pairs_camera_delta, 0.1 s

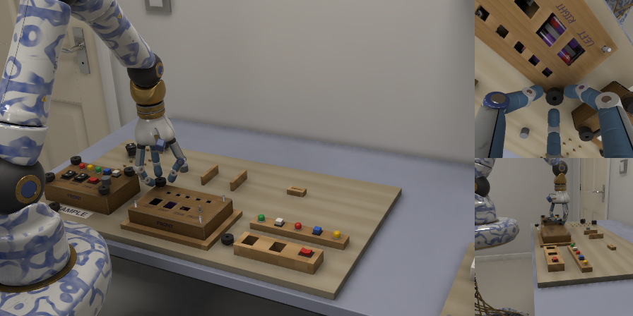R -172 40 1482, 7 90 44, -97 -5 25, 35, tips 0 -25 146, 22 12 146, -22 13 147. Base. Camera 766, -7 -90 -44

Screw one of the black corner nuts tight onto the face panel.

position x=+0 y=+1 z=+1 rotation rx=-1.9 ry=-24.6 rz=-12.0 grip=-1 thumb thumb_x=+0 thumb_y=+0 thumb_z=-1 index index_x=+0 index_y=+0 index_z=-1 middle middle_x=+0 middle_y=+0 middle_z=+0 | base forward=+0 left=+0 turn_left=+0.0
